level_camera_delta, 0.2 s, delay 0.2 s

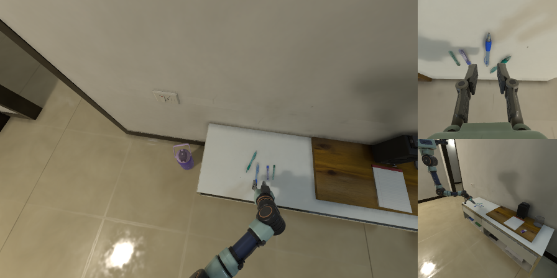R 241 794 76, 13 81 58, -99 5 15, 32. Base. Camera 865, 0 93 36, 100 0 0

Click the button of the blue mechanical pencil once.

R492500518504508505500
